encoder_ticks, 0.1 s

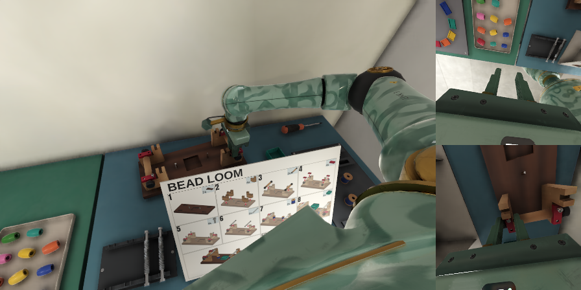R joints 70 55 -88 102 100 -90 -4, 429 -290 89, -1 0 -100, 98 -18 -1, 24. L joints 102 71 -87 126 145 -124 78, 342 311 310, -7 0 -100, -35 -94 2, 32. Torso joints 423. Base. Head -31 50. Camera 106 -39 609, 55 -32 -77, -51 -86 0
2844,2678,1042,3213,3183,1022,2002,24,3207,2858,1058,3477,3697,638,2938,32,423,0,0,2048,1699,2622

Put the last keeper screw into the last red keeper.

2865,2704,1048,3238,3212,997,2008,24,3207,2858,1058,3477,3697,638,2938,32,423,0,0,2048,1698,2621
